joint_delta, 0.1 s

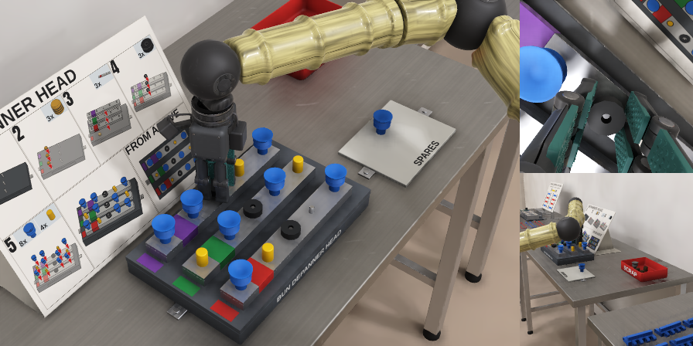R joints 110 44 83 98 -74 -95 -136, 759 -193 934, 0 0 -100, 17 -99 0, 29. Torso joints 430. Base. Camera 343 642 1871, 27 -66 -70, -93 -38 0

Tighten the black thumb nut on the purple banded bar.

R505499494500499500534488 B500500500
